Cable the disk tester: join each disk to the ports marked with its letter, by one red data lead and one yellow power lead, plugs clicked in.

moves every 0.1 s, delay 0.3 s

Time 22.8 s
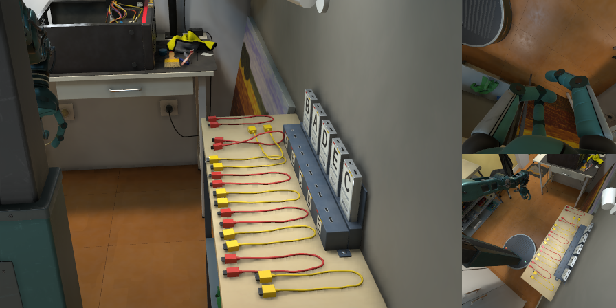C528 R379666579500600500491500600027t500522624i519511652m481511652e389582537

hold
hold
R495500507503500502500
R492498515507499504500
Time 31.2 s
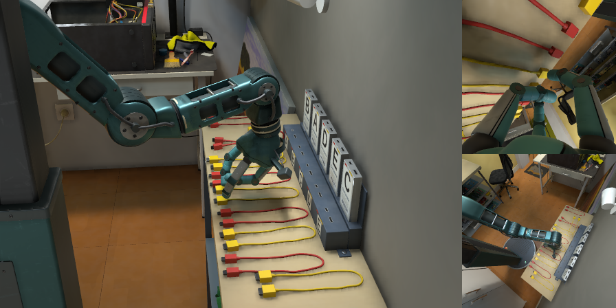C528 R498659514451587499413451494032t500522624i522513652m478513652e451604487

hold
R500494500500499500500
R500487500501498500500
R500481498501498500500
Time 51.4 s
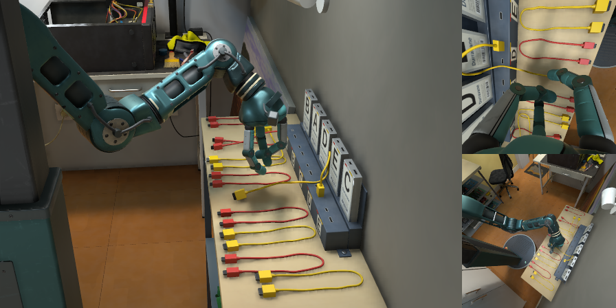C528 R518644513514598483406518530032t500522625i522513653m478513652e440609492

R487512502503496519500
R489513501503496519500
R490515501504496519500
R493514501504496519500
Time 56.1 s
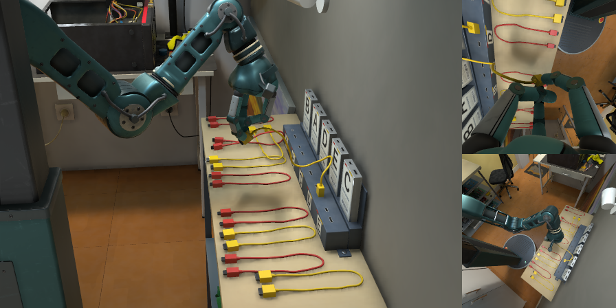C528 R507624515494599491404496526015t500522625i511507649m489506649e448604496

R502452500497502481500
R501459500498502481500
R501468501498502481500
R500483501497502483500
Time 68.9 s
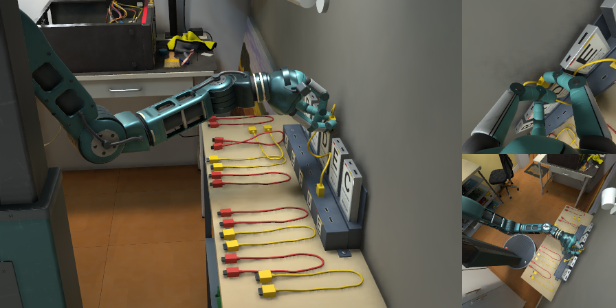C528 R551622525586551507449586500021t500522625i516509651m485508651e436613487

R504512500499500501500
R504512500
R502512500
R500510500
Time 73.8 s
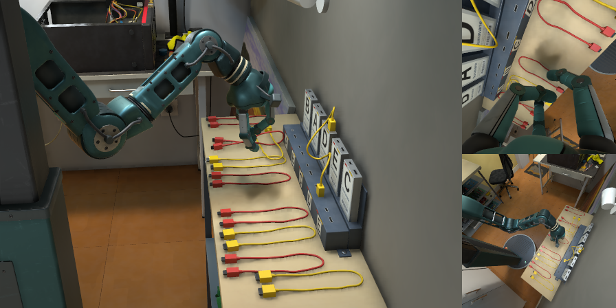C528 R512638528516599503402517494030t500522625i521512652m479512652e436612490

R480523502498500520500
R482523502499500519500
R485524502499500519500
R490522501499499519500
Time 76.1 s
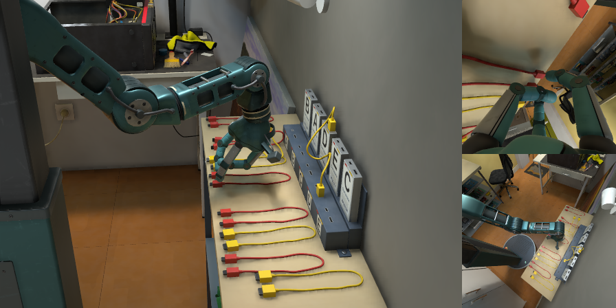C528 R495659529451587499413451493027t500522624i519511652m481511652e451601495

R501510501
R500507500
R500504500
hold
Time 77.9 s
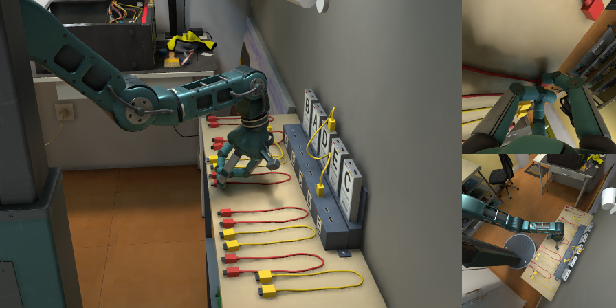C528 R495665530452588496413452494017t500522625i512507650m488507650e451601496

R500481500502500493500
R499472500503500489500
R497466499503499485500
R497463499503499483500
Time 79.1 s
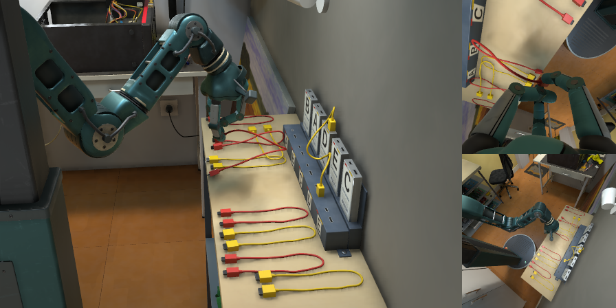C528 R495632530503600504401503491017t500522624i512507650m488507650e434612492

R499464500501500482500
R500465500502500482500
R500465499502500482500
R500465499501501482500
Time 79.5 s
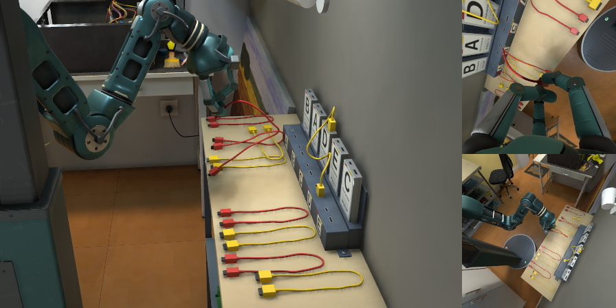C528 R495616530529595505405530491017t500522624i512507650m488507650e429614493

R501465499501501482500
R503466500501501482500
R505468499501501482500
R506472499501501481500
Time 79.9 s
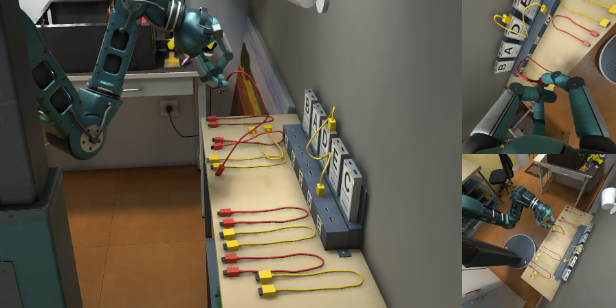C528 R495601529553584507416554492017t500522625i512507650m488507650e425615494

R509479498502501481500
R510487499502501482500
R507493499501500485500
R504496500500500488500
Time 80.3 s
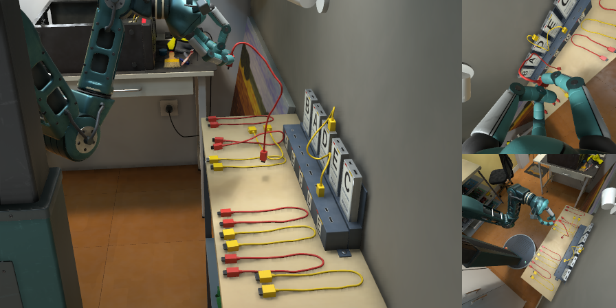C528 R498587529574567507433574494017t500522624i512507650m488507650e422615494

R501498500500500493500
R500499500500500497500
R500500500
hold
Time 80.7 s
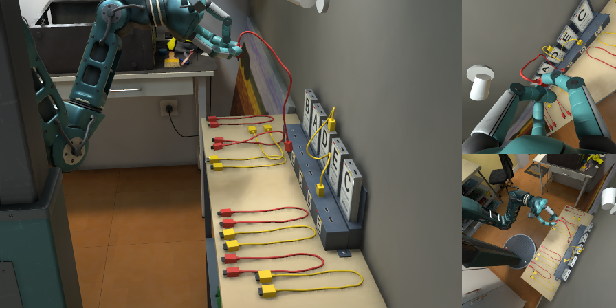C528 R501584529586551507449586495017t500522625i512507650m488507650e418618488

hold
hold
hold
hold
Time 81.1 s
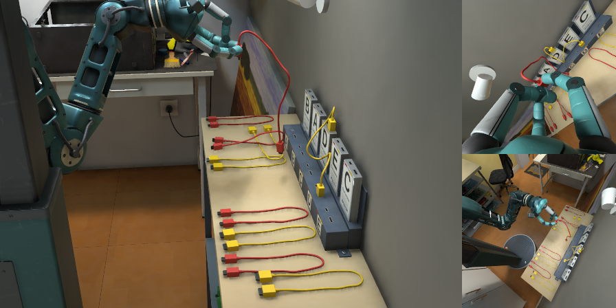C528 R501584529586550507451587495017t500522624i512507650m488507650e417619487

hold
hold
hold
hold
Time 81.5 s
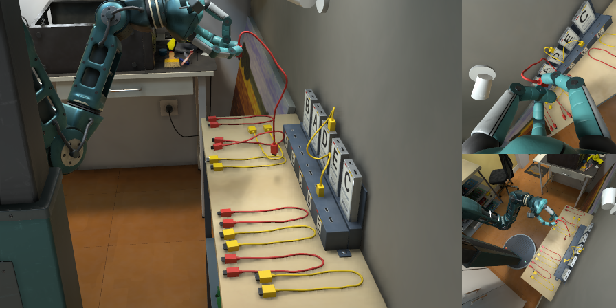C528 R501584529586550507450587495017t500522625i512507650m488507650e417619487

hold
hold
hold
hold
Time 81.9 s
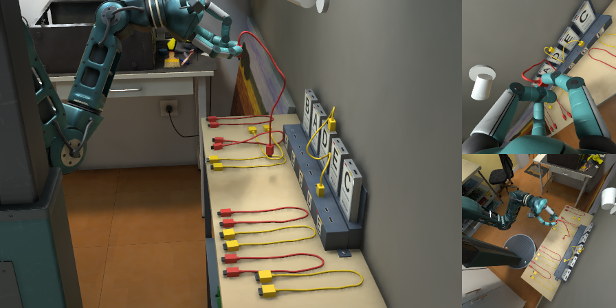C528 R501584529586550507450587495017t500522624i512507650m488507650e417619487

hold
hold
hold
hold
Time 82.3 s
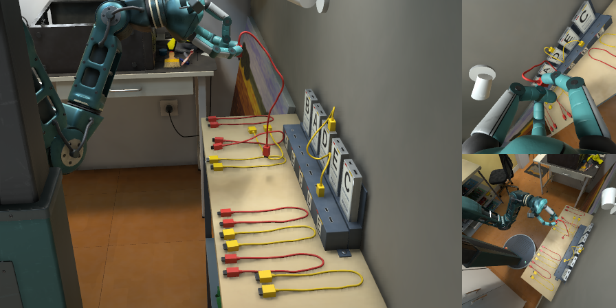C528 R501584529586550507450587495017t500522624i512507650m488507650e417619487

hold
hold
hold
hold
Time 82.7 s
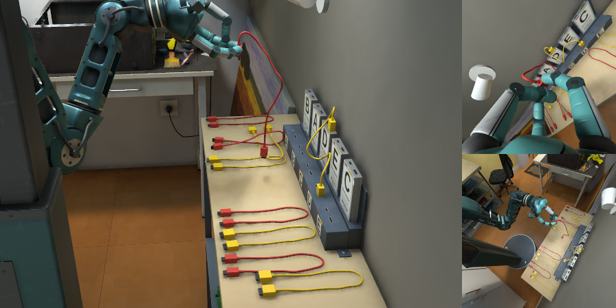C528 R501584529586550507450587495017t500522625i512507650m488507650e417619487

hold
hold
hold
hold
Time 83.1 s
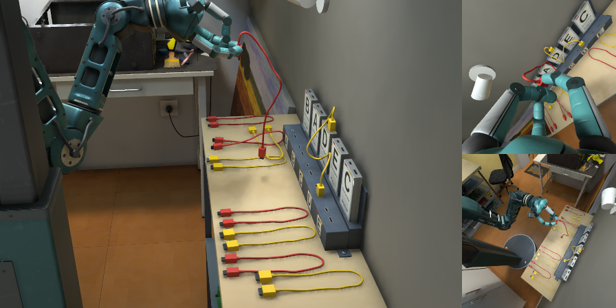C528 R501584529586550507450587495017t500522624i512507650m488507650e417619487

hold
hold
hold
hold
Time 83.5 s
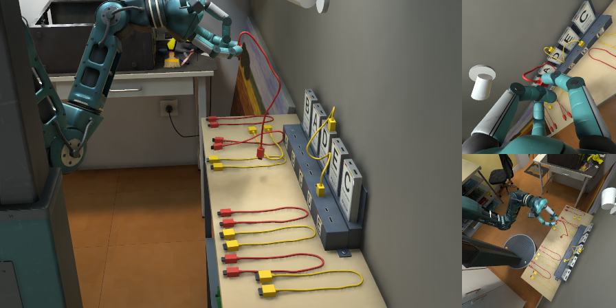C528 R501584529586550507450587495017t500522625i512507650m488507650e417619487

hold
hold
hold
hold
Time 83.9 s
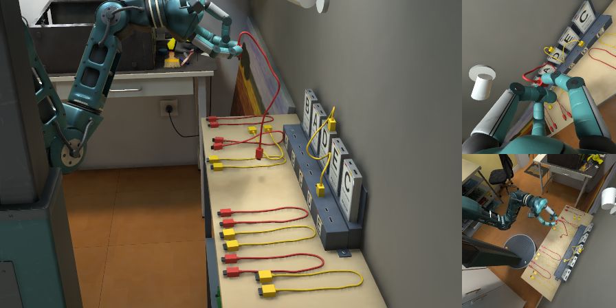C528 R501584529586550507450587495017t500522624i512507650m488507650e417619487

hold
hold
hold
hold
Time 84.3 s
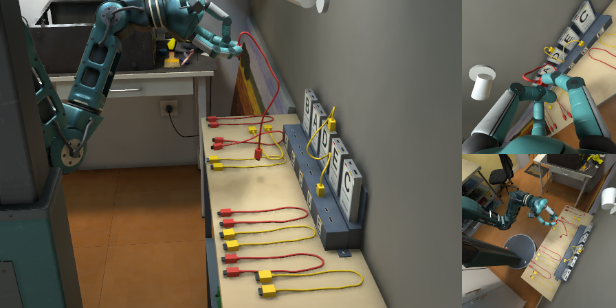C528 R501584529586550507450587495017t500522625i512507650m488507650e417619487

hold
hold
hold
R500500499
R499500492
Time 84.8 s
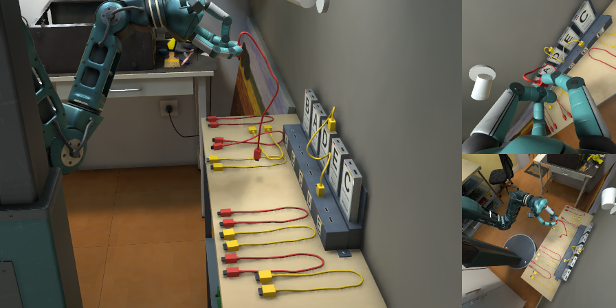C528 R501584529586550507450587495017t500522625i512507650m488507650e417619487

R498501482
R497505472
R497510467
R497516468
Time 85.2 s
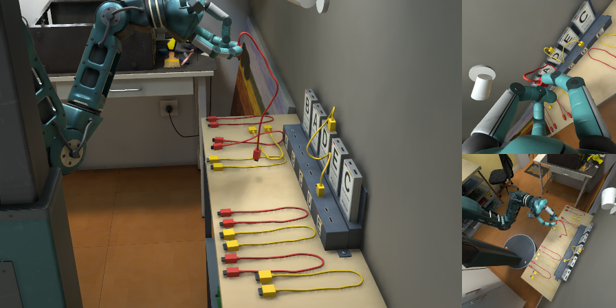C528 R501584527586550507450587495017t500522624i512507650m488507650e416619486

R497521474500501500500
R498524485
R500525495
R501521500
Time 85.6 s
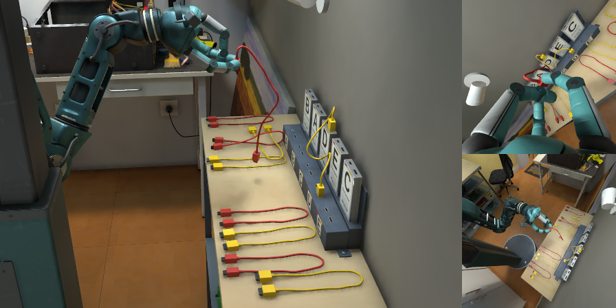C528 R500588515586550507450587495017t500522625i512507650m488507650e410621475

R502518501
R507523500
R513531500
R520536500
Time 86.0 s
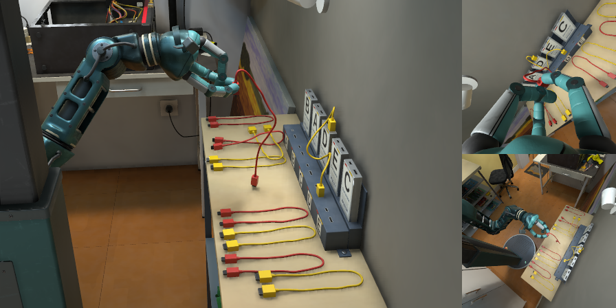C528 R499598511586550507450587496017t500522624i512507650m488507650e403622467

R525537500501500500500
R530536500
R533534499
R535531499
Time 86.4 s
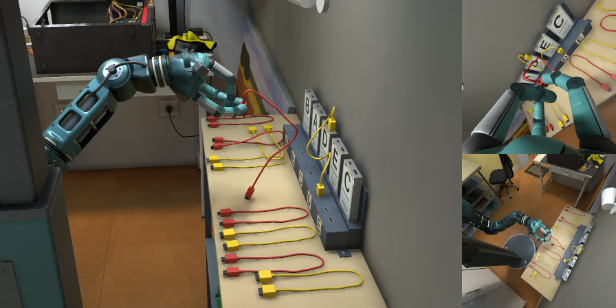C528 R505609511586550507450587496017t500522625i512507650m488507650e401622465

R536530499
R536530500
R535530500
R533530500
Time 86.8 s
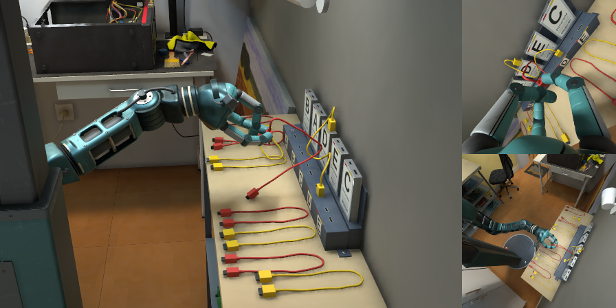C528 R518624511586550507450587496017t500522624i512507650m488507650e406622469

R529529501
R524525501
R518520501
R512514501
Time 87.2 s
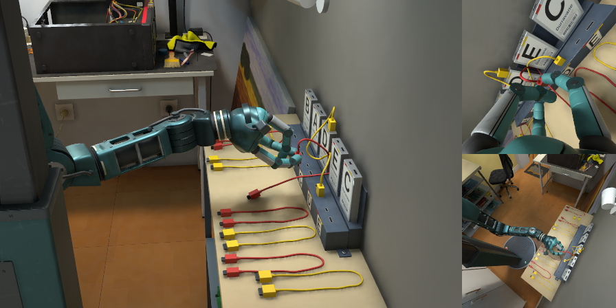C528 R533637510586550507450587496017t500522624i512507650m488507650e417621474

R507508501
R503503500
hold
hold
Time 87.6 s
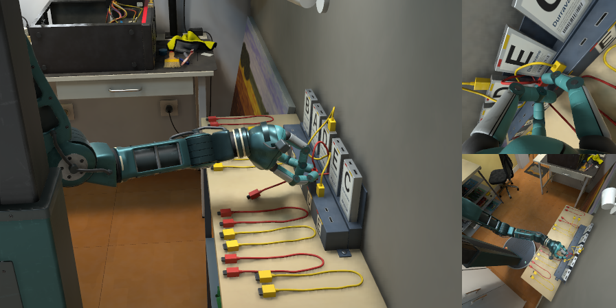C528 R541646511586550507450587496017t500522625i512507650m488507650e425619477

R500501501496500501500
R501502502492500502500
R501502502490501503500
R500502502490501503500
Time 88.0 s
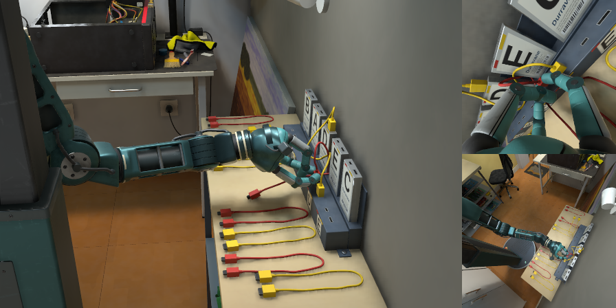C528 R542647511586550507450587496017t500522624i512507650m488507650e426618478

R500502502
R501503501
R501504500502500501500
R501503501505500501500
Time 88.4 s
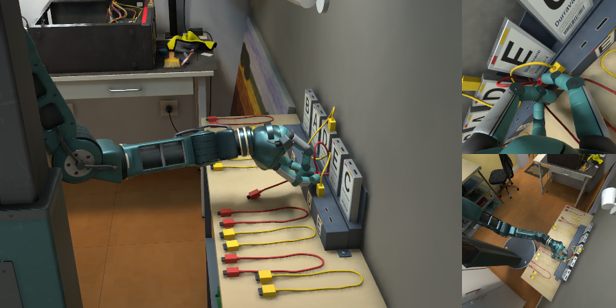C528 R542648511585553500447584486017t500522625i512507650m488507650e427618479

R501503499510500501500
R501504498513500501500
R501505498
R501506499502500501500
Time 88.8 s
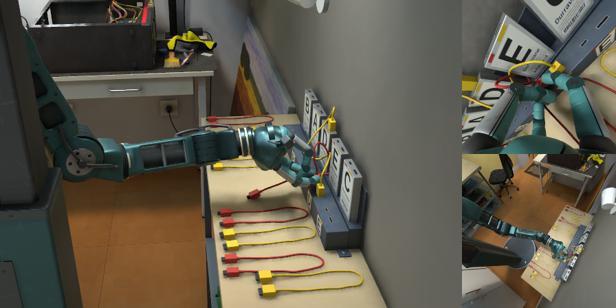C528 R543649511584554501446583487017t500522624i512507650m488507650e427618479

R501508500498500501500
R502510500
R503511500
R504510500499500501500
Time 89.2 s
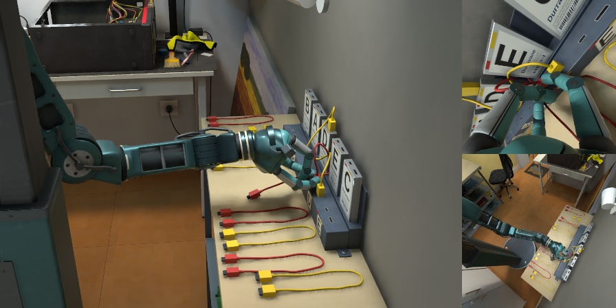C528 R543649511584554506446584497017t500522625i512507650m488507650e427618479

R504509500
R503509500
R502510500
R500510500
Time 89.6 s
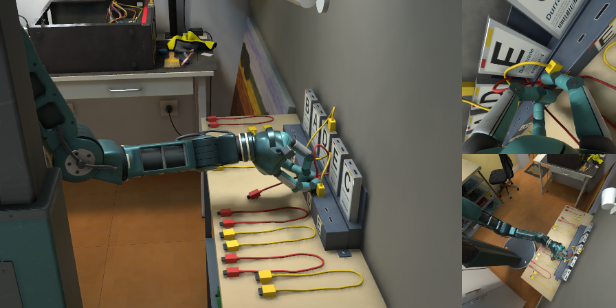C528 R543650511584554505446584495017t500522624i512507649m488507650e428617479

R500510500500499501500
hold
R502510500
R503509500
